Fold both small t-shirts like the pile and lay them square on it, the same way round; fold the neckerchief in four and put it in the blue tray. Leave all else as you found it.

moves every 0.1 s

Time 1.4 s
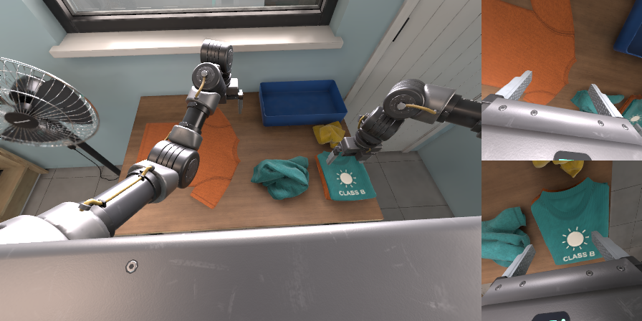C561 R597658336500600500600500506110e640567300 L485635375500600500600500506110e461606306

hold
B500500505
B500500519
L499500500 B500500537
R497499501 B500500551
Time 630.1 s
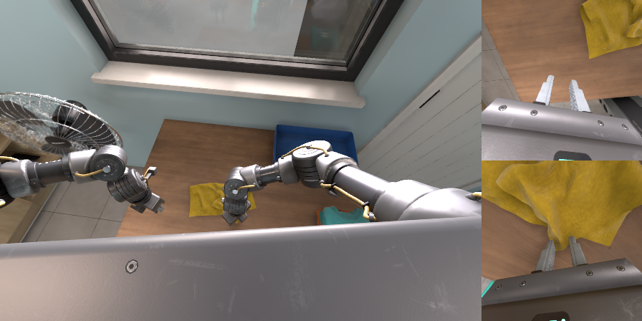C561 R498712297501600500573500568028e551612310 L423680299500600499590499456031e368590284

R500503500
R500503499
R500503499
hold
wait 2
R500503499500500500496
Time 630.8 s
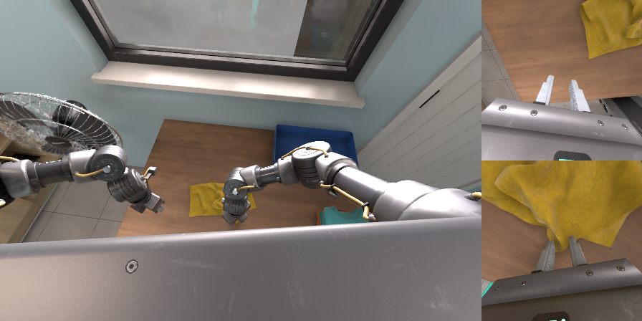C561 R498712297501600500573499568028e550613310 L423680299500600499590499456031e368590284

hold
hold
hold
R501502500499500500496
hold
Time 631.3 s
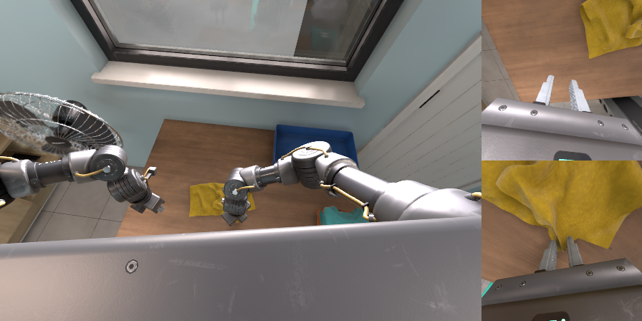C561 R498712297501600500573499568020e551613310 L423680299500600499590499456031e368590284

hold
R501503500
R501503500500500500496
hold
hold
R500502499
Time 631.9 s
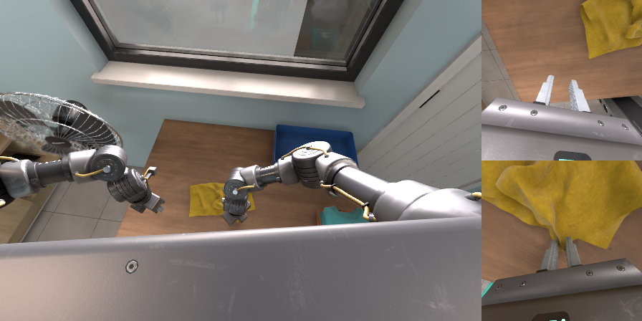C561 R498712298501600500573499568016e551613310 L423680299500600499590499456031e368590284

R500503499500500500496
hold
R501503499499499500497
R501502499
R501502499499500500495
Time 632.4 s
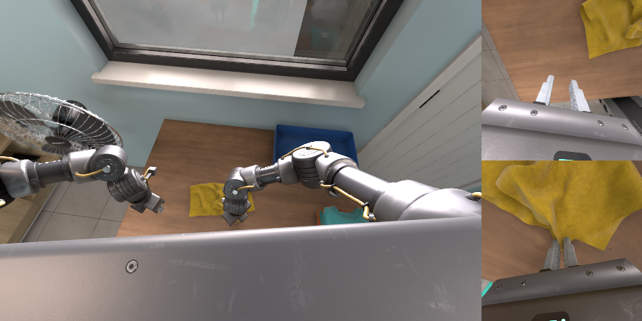C561 R498712297501600500572499569004e551613310 L423680299500600499590499456031e368590284

R500503499500500500495
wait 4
R500502499
hold
hold
hold
R500503499
hold
hold
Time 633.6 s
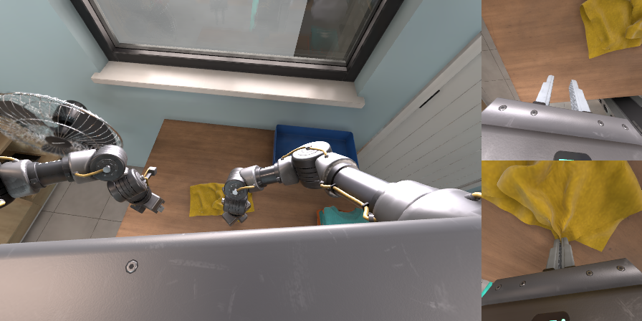C561 R498712297501600501572499569002e551613310 L423680299500600499590499456031e368590284

hold
hold
R500502499
hold
hold
R500503499
hold
hold
hold
R500502499
hold
hold
R500503499
hold
hold
hold
hold
R500502499
hold
hold
R500503499
hold
hold
hold
R500502499
hold
hold
R500503499
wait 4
R500502499
hold
hold
R500503499
hold
hold
hold
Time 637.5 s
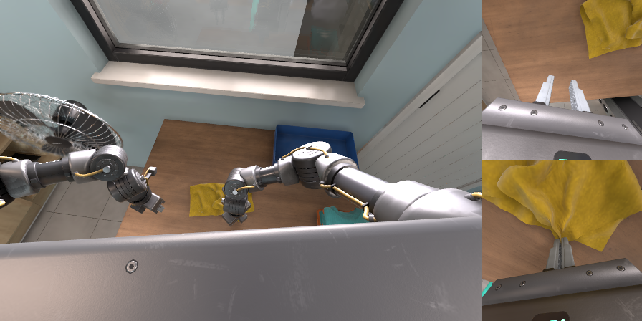C561 R498712297501600501572499569002e551613310 L423680299500600499590499456031e368590284

hold
R500502499
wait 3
R500503499
hold
hold
R500502499 L501500500500501500500
R501501499
R501499500 L502501501501502501500
R501497500499499501500 L504501501501503501500
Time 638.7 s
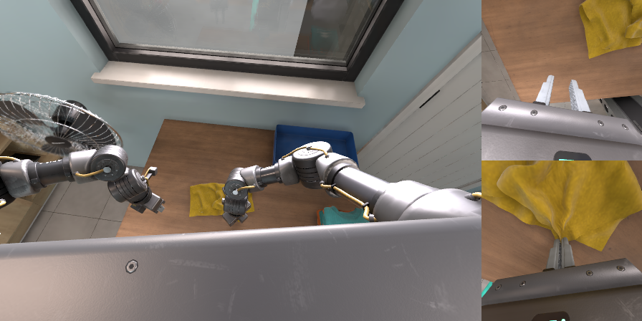C561 R499712297501600500572499569002e551613310 L424680299500600500589500454031e369590284

R501495500 L506502501500505500500
R502493500500498501500 L508502501500506500500
R503493501500496500500 L510504502500508500500
R504493502500493500500 L512505502501510500500
R506493503499491500500 L513507503500511500500
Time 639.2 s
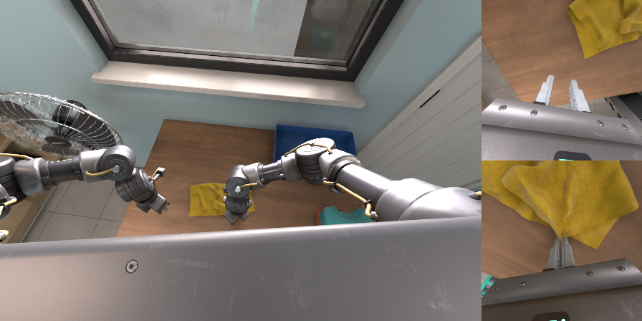C561 R500709298500600500568500573002e553611312 L428682300500600500583500444031e372593287

R507494503499489500500 L515508503500512500500
R508494505500489500500 L517510503500512500500
R509494506500488500500 L518511503500513500500
R510495507500488500500 L518512503500513500500
R510496508500488500500 L518512503500513500500
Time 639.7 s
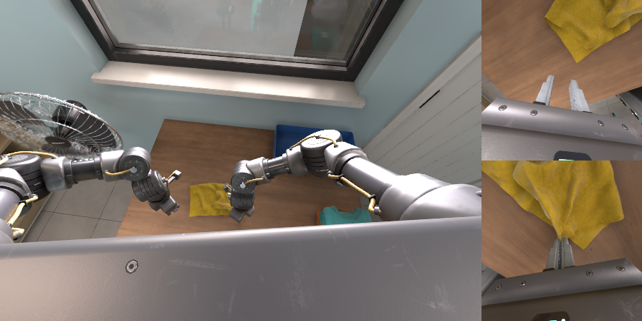C561 R504706300500600499552501585002e556607316 L436687302500600500568500427031e380597291

R510496509500489500500 L519512503501513500500
R510497508500488500500 L518512503501512500500
R509498508500488500500e503490509 L518511503500512500500
R508499508500487500500e502490508 L517511503500513500497
R507498509500487500500 L516510503500513500500
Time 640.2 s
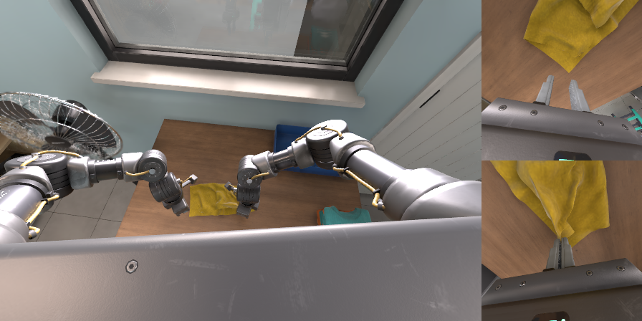C561 R508704305500600500533501594002e559603320 L445693304500600500550500414031e388602295

R507499508500487500500 L515510502500513500500
R507499509500486500500 L516510502500513500500
R507499509500486500500 L516510502500513500500
R507499509500486500500 L515509503500512500500
R506500509500487500500 L514509503500512500500
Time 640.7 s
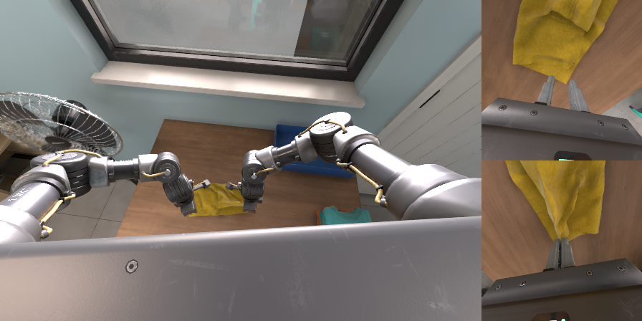C561 R512704309500600499509501600002e561599323 L453698305500600500529500404028e397605298

R505500510500487500500 L513509502501512500500
R505500508500488500500 L513508501501511500500e513502506
R504500507500490500500 L511506501500509500500
R503499506500493500500 L508504502500507500500
R503500505500495500500 L505503501500505500500
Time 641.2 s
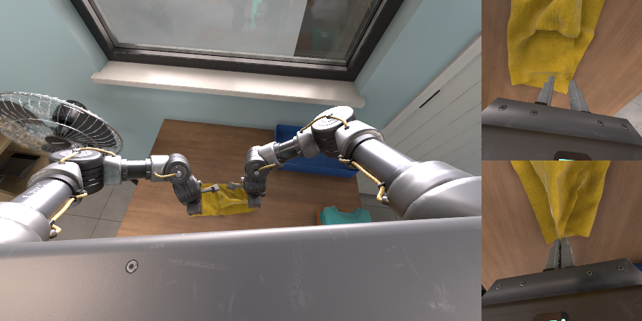C561 R514704313500600499490501600002e561596324 L459702306500600500512500401028e403607301

R502500503500497500500 L503502501500503500500
L501501500
hold
hold
L500500499500502500500
L500500499500504500500
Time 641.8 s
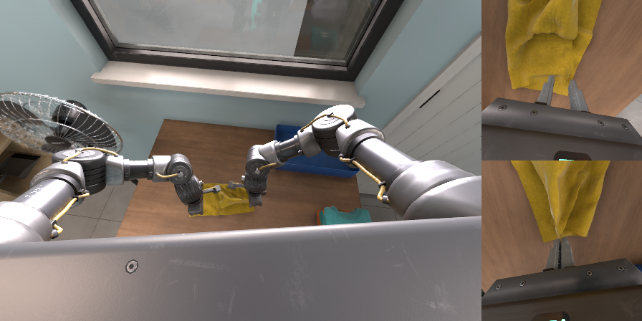C561 R514704314500600499488501599002e562596325 L460703306500600500508500400028e404607301

L500501498500507499500
L499503497500510499500
L499504496500511500500
L499505496500512500500
L500506496500512500500
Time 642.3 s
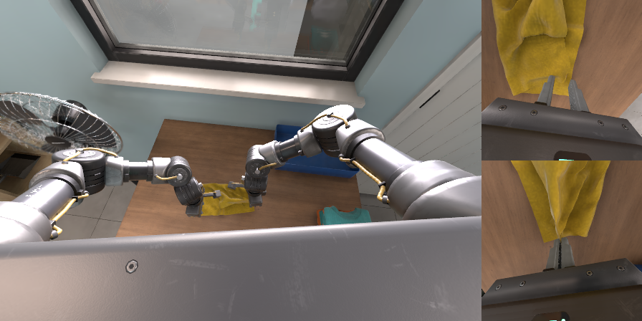C561 R514704314500600499488501599002e562596325 L460704304500600500492500400028e404607301

L499507497500512500500
L500508497500512500500
L500509498500511500500
L501510498500510500500
L500511499500509500500
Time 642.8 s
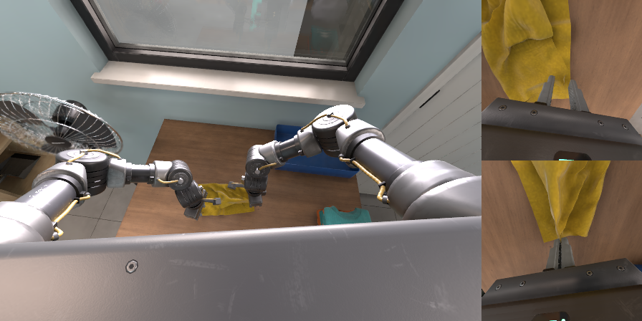C561 R514704314500600499488501599002e562596325 L459709303500600500472500404028e405608301

L500509499500507500500
L500507499500505500500
hold
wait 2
L500500500500500500491
hold
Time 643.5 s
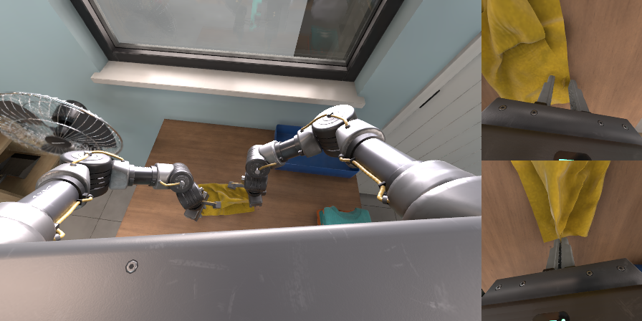C561 R514704314500600499488501599002e562596325 L459712303500600500465500406028e406609300

hold
hold
hold
hold
L500500500500500500494
hold
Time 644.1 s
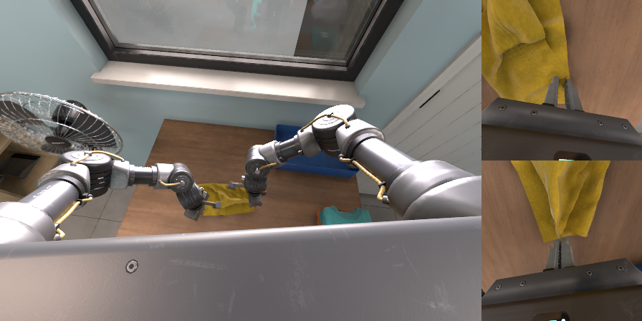C561 R514704314500600499488501599002e562596325 L459712303500600500465500406013e406609300

hold
hold
L500499500500500500494
L500499500500500500494
L500500500500500500495
hold
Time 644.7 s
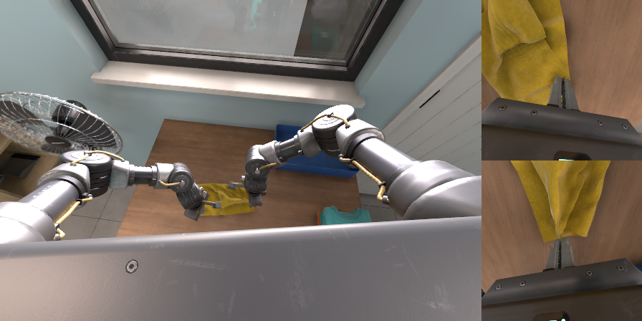C561 R514704314500600499488501599002e562596325 L459711303500600500465500406004e406608300

hold
hold
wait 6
L500498500
L499496500
L498494500500501500500
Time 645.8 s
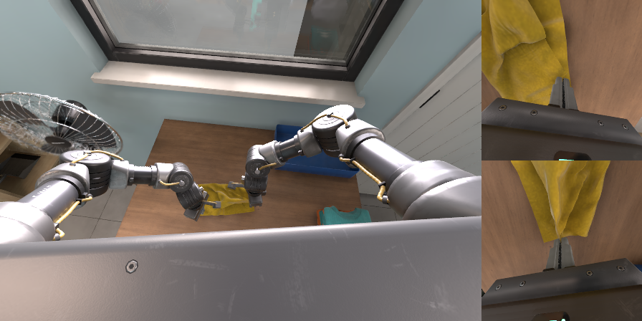C561 R514704314500600499488501599002e562596325 L459711303500600500465500406002e406608301

L498492500500502500500
L498492501500503500500
L497492501500503500500
L496492501500504500500
L495493501500504500500
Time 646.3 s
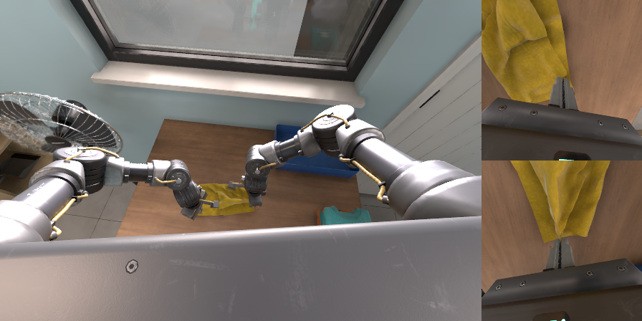C561 R514704314500600499488501599002e562596325 L458707303500600500460500408002e403606302

L495494500500503500500
L496496500500502500500e498495504
hold
hold
hold
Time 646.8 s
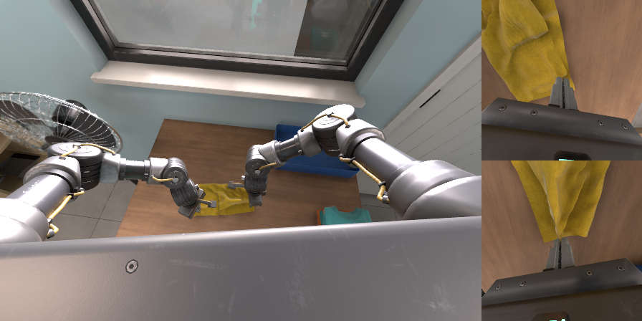C561 R514704314500600499488501599002e562596325 L456705303500600500457500410002e402604303

hold
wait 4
R500499500 L499498501
R500498501 L498497502
R499496503501500500500 L497494504
R499495505 L497492505501500500500
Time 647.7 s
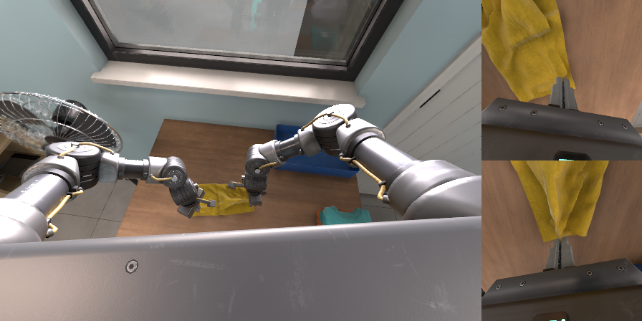C561 R514703315500600500488500599002e562595325 L456704304501600500457500410002e401603303

R499493507501500500500 L496489508
R499491509 L495488510501500501500
R499491510501501500500e498490505 L494487512
R499491510501501500500 L494487512
R498491510 L494486513501500500500
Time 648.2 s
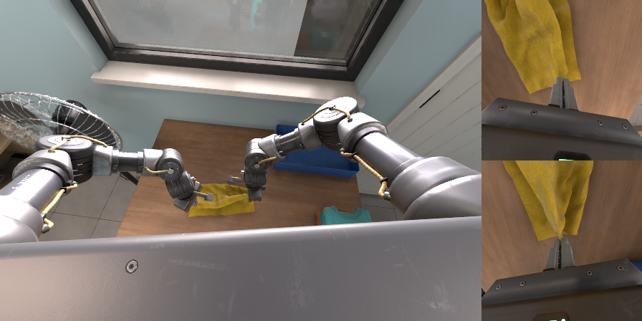C561 R514699319500600501489499599002e561592327 L453698309500600501458501409002e399598305

R498491510501500500500 L494487512
R498492511502501500500 L494488513501499500500
R499493511 L495489514
R499493512 L496490514501499500500
R499493513501500500500 L496491515
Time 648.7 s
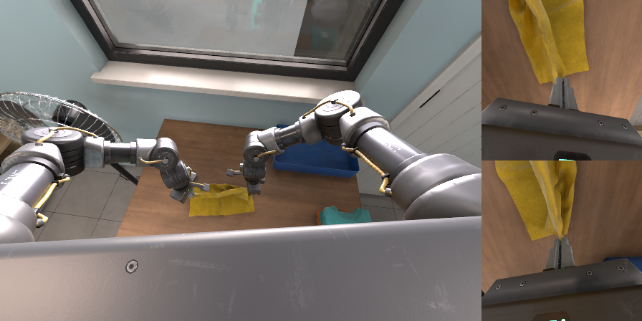C561 R513695324500600503490497599002e562588329 L450692316500600503459503409002e396593307

R499494513502501500500 L495492515502499500500
R499495513502501500500 L496492515502498500500
R499495513502501500500 L496492516502497500500
R498494513502501500500 L497492517502497500500
R498495514502501501500 L497493517503497500500
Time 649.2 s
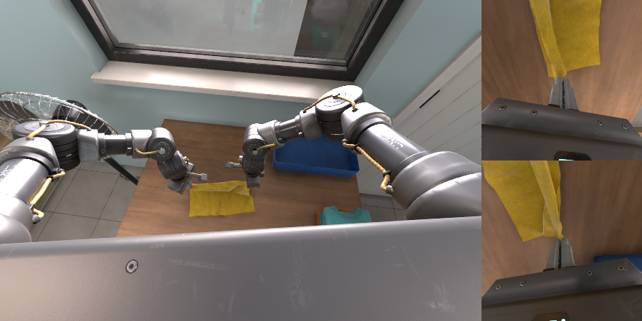C561 R512692331500600506491494599002e561586330 L448688324500600506462505408002e395590309

R499495515502501501500 L497493517503497500500
R500496515502501500500 L497494517502497500500
R499496514502501500500 L497495517502497500500
R499497512502501500500 L498496515502497500500
R499498510502501500500 L499497512
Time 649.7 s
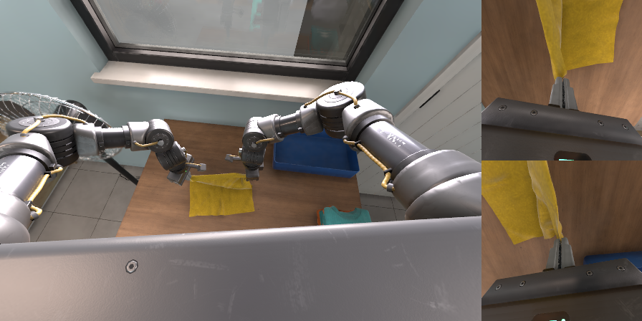C561 R512690338500600510493490599002e561584331 L447685332499600510467509406002e395588310

R499499507 L500498508501499500500
R500499504e497496502 L499498505e502496503
R500499502 L499499503
hold
hold
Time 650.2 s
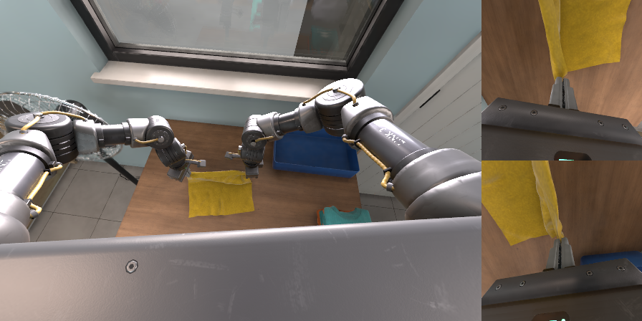C561 R511690340500599510493490599002e560583331 L446684335499599511468510406002e395586311

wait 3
R500501501 L500500501500499500500
R500501504 L500501504
R500502508501500500500 L500502508
R499502511 L500503511501500500500
R499503514501500500500 L499504514502499500500
